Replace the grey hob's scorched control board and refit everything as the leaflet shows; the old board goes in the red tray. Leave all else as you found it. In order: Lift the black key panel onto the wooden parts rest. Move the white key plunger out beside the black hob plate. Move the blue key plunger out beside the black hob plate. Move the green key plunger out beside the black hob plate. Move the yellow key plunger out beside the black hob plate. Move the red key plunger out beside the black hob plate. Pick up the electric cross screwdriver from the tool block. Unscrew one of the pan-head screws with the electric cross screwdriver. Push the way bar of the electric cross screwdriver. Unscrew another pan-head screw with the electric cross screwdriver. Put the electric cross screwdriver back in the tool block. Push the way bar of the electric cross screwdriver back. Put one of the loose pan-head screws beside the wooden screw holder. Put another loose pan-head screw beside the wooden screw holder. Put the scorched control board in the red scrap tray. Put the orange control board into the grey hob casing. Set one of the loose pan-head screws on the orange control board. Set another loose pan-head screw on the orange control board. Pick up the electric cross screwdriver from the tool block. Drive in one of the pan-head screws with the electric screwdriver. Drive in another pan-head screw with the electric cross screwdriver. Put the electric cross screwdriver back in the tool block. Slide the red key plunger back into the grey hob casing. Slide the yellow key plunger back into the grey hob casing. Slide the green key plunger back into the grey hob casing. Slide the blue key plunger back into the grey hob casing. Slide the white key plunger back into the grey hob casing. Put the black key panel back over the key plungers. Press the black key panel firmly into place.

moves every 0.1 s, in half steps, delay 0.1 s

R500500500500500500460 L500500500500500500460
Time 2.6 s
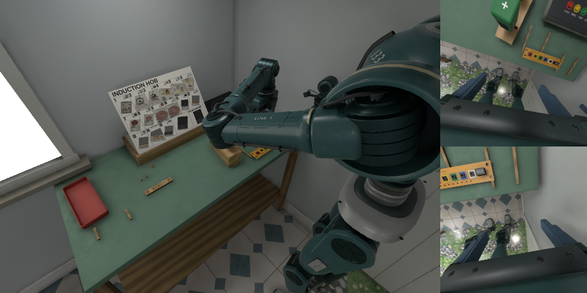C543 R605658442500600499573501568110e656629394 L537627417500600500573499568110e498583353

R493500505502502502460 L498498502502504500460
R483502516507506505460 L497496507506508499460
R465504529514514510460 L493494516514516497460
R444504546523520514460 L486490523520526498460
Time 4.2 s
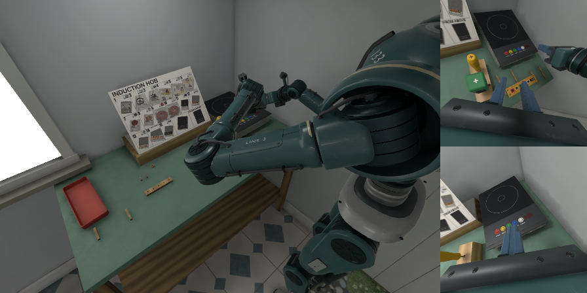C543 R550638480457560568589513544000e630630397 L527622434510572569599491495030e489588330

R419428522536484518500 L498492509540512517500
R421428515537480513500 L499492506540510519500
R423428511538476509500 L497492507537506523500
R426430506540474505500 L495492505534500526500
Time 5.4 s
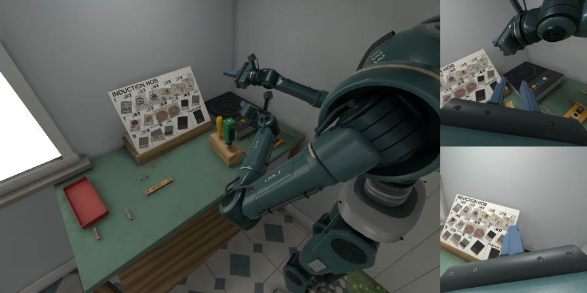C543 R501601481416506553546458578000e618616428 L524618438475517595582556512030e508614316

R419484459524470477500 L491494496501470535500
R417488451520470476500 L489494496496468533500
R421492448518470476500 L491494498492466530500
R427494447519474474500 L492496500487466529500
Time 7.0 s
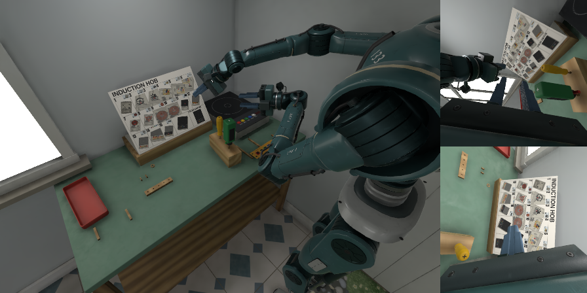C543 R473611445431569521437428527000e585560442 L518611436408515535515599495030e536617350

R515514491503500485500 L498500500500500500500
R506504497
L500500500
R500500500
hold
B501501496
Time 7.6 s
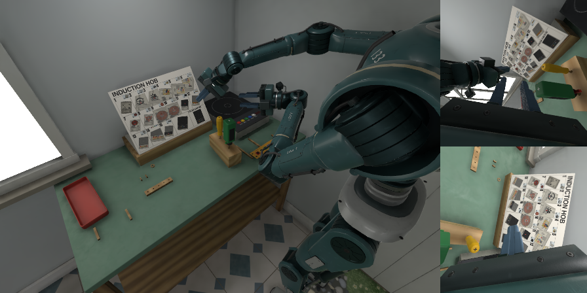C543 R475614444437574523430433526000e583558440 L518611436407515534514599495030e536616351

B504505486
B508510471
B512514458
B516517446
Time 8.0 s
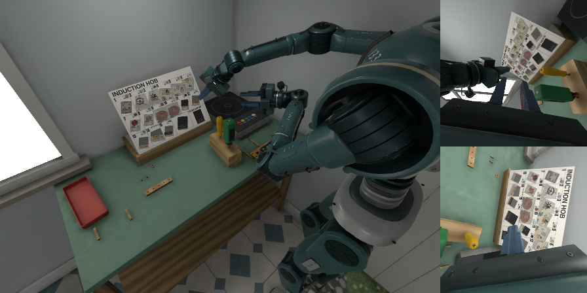C543 R478614449438574526431433529000e585558441 L519611440409515538514599494030e534616353

B518520438
B520522431
B521523428
B522522427
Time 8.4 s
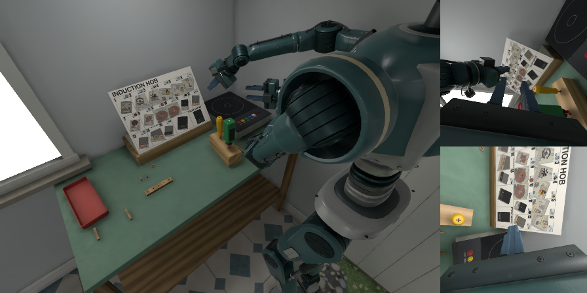C543 R488614471444574536438433541000e593558443 L528611454417515554513599492030e526616367

B521521430
B519520436
B516518444
B512514455
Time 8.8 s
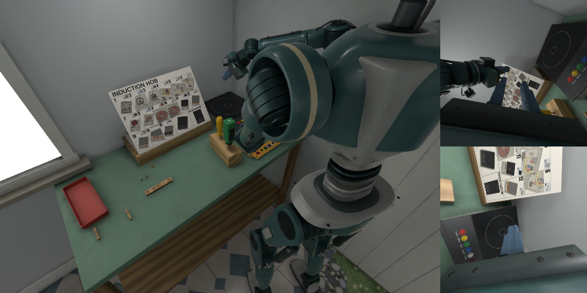C543 R506614495453574547448433553000e602558445 L541611470431515571511599489030e521616384

B509510467
B505506481
hold
hold
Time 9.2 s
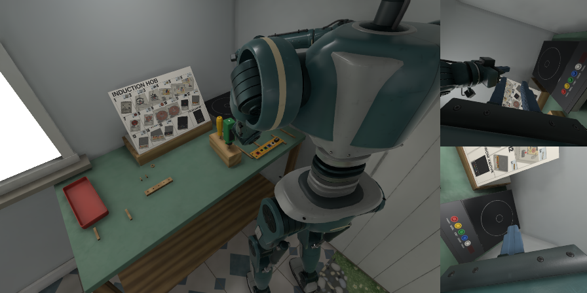C543 R517614504458574552454433558000e607558444 L549611476439515578510599488030e520616393

hold
hold
hold
hold
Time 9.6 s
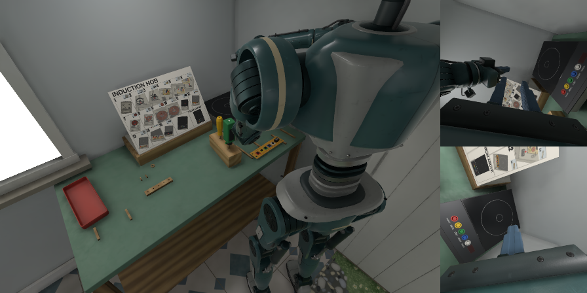C543 R517614504458574552454433558000e607558444 L549611475439515578510599488030e520616393

hold
R500502500 L500502500
R500508500e500508500 L500508500e500508500
R500520500e500520500 L500520500e500520500
R500532500e500532500 L500530500e500532500
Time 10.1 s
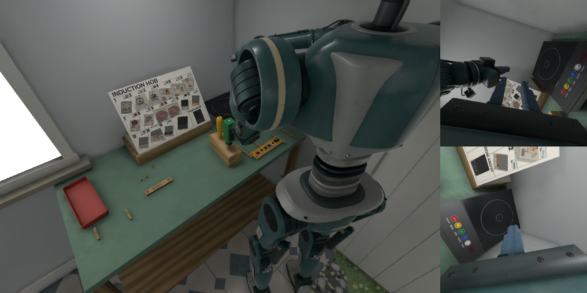C543 R517615504458574552454433558000e607559444 L549612475439515578510599488030e520617393

R500540500e500540500 L500540500e500538500
R500548500e500546500 L500548500e500542498
R500550500e498546500 L500550500e500542498
R500546500e500542500 L500546500e500542498
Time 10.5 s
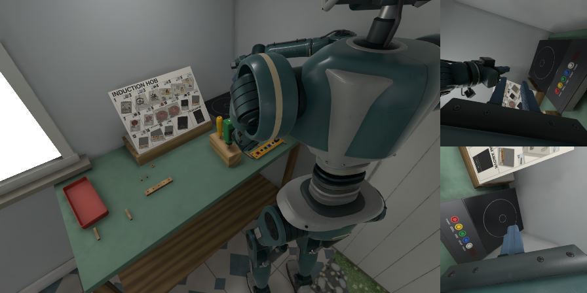C543 R517623504458574552454433558000e607567444 L549621475439515578510599488030e520625393

R500540500e500540500 L500542500e500542500
R500540500e500540500 L500540500e500542500
R500542500e500542500 L500540500e500542500
R500542500e500542500 L500542500e500542500
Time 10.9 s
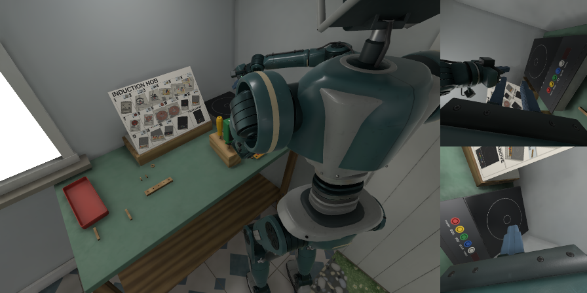C543 R517633504458574552454433558000e607577444 L549631475439515578510599488030e520634392

R500542500e500542500 L500542500e500542500
R500542500e500542500 L500542500e500542500
R500542500e500542500 L500542500e500542500
R500540500e500542500 L500540500e500542500
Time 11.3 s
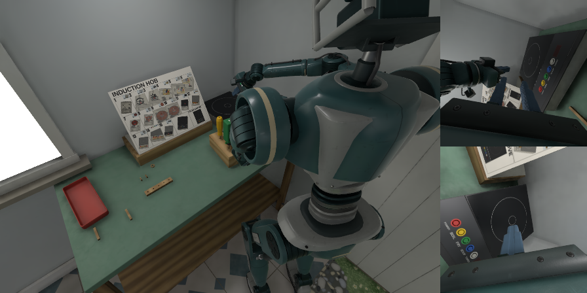C543 R517643504458574552454433558000e607586444 L549640475439515578510599488030e520644392

R500540500e500540500 L500540500e500540500
R500540500e500540500 L500540500e500540500
R500540500e500540500 L500540500e500540500
R500540500e500540500 L500540500e500540500
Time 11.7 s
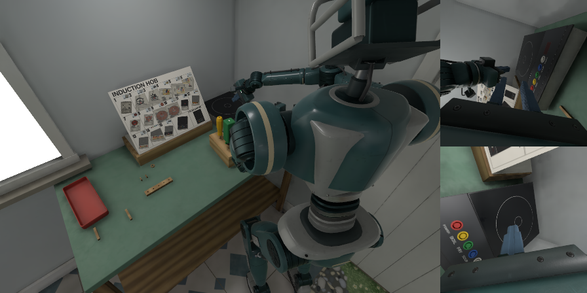C543 R517652504458574552454433558000e607595444 L549649475439515578510599488030e520653392

R500538500e500538500 L500538500e500540500
R500534500e502538500 L500534500e500540502
R500528500e502534502 L500526500e501538504
R500516500e502520502 L500516500e501524504
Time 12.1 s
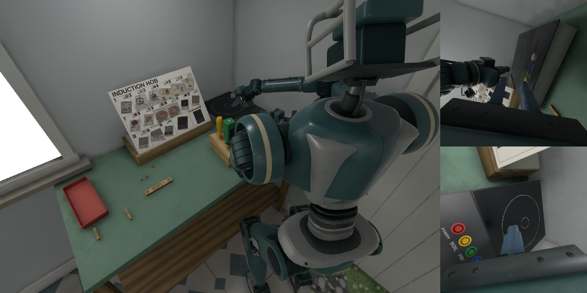C543 R517660504458574552454433558000e607604444 L549657475439515578510599488030e520662392

hold
hold
hold
hold
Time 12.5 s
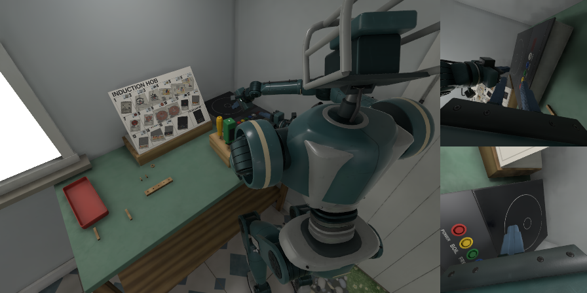C543 R517662504458574552454433558000e607606444 L549659475439515578510599488030e520665393

R502518502 L497518505
R504532501 L492534510498500498500
R506538501500502500500 L487550515495500497500
R506538499 L483560518
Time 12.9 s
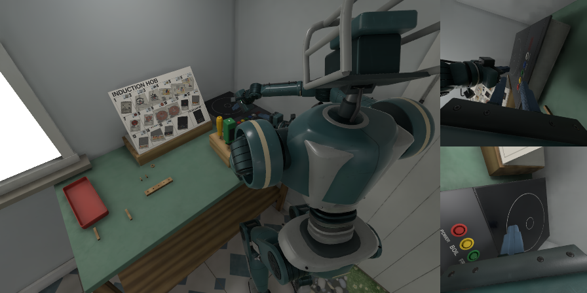C543 R517665504458574552454433558000e607608444 L548663477439516578510599487030e520665392

R502530500 L481548520
R500522500 L482528522502502502500
R500510500 L484516521505502503500
L485510519505500503500
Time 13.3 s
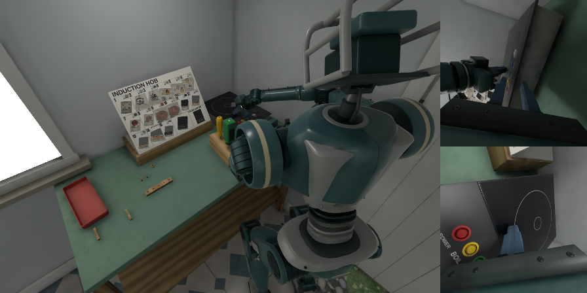C543 R518671504459574553454433559000e606612444 L544673481439517578510599487030e518666392

L492506512
L497502505
hold
hold
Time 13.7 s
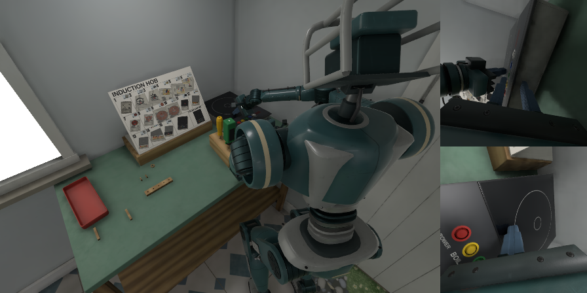C543 R518671504459574553455433558000e606612444 L542674483439514578509599489030e518665392

R500508500 L500500500500502500470
hold
R500510500 L500502500500500500500
hold
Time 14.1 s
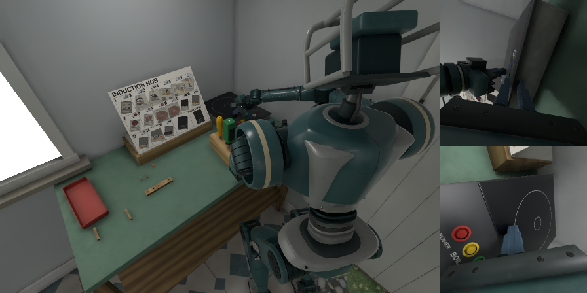C543 R518671504459574553455433558000e606612444 L542674483440514578509599489012e517665392

hold
hold
L500500500500500502500
L500496500503500504500
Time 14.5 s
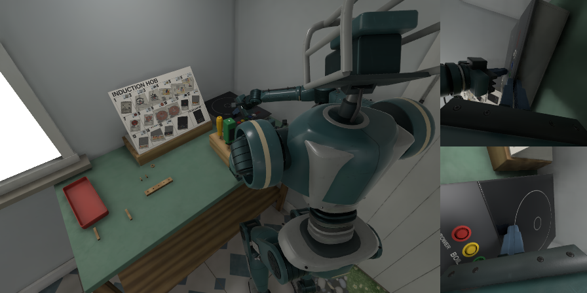C543 R518671504459574553455433558000e606612444 L542674483439513578508599490005e517665392

L500488502505500505500
L500482502509500506500
L500484500512500508500
L500482500512500510500
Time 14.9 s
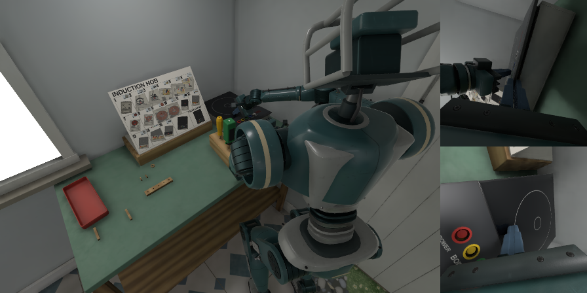C543 R518671504459574553455433558000e606612444 L542671483439506579504600496004e517665393

L500486500
L498494502502500502500
hold
hold
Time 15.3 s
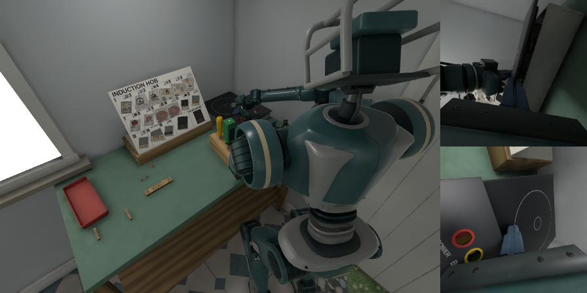C543 R518671504459574553455433558000e606612444 L542669483439500579500600500004e517664393

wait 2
R500488500
R502462500 L500498500
R502424502 L500482498
R504402501498500498500e513440506 L499464494
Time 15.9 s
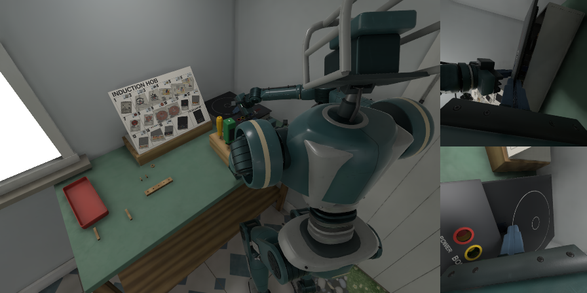C543 R518668504459574553454433559000e607610444 L542669484439501579501600500004e517664393

R509392502 L497446486502504502500
R513392504497500496500 L497432474502510502500e459502500
R513394506495500497500 L495424464500514500500e451504497
R511392506495498497500 L492416461500514500500e455500497
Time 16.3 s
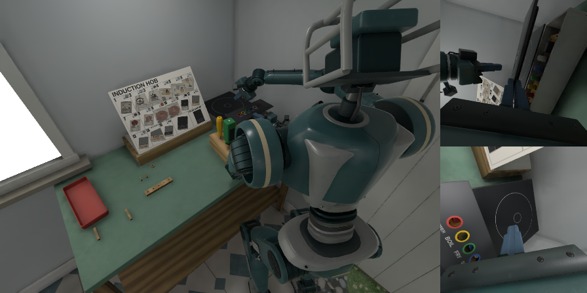C543 R520648505460575552454434560000e610597445 L542660481441500581500600500004e512664393

R513394506 L492414459502514500500e461496497
R513400506497500496500 L494416458502514502500e465494501
R511420504 L494418460500514502500e472490503
R506444501498500498500 L493422463500514500500e477490507
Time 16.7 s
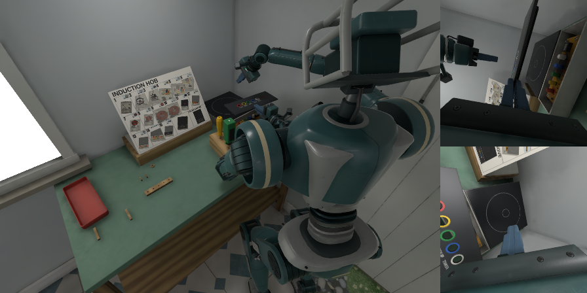C543 R523622506462578549452437561000e610587444 L540639471452500588500600500004e502664393

R504472501 L494438471502510500500e485490507
L496458480502506502500
L498478492
hold
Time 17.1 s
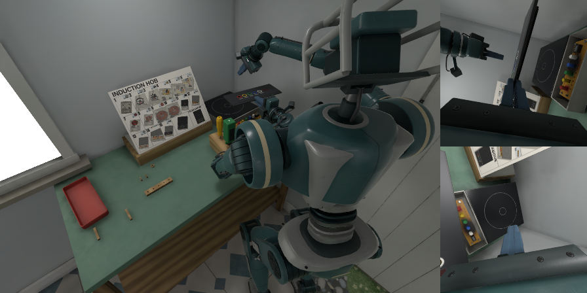C543 R524615506462579549451438562000e609583443 L539626465459500591500600500004e499662394

R500500500 L502500500
hold
hold
hold
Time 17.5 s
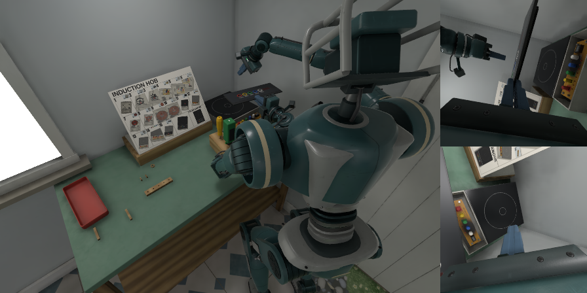C543 R524615506462579549451438562000e609583443 L539625464459500591500600500004e499661394

R503500504 B500500501
R509500506500502500500 B499501503
R518500511 B497503506
R527500515500504500500 B496504509
R536500518500506500500 B495505511
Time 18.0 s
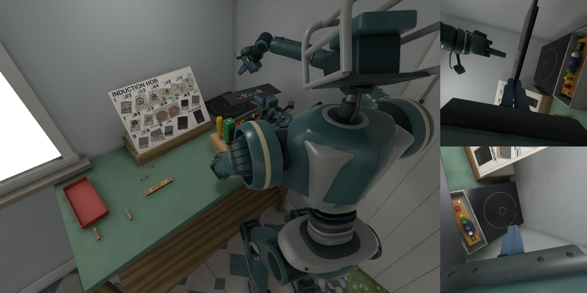C543 R524615507462579549451438562000e610583443 L537625463458500591500600500004e498661393

R543500524500506500500 B494506514
R550500527500506500500 B493507516
R557500530500508500500e540494505 B492508518
R561500533500508500500 B491509520
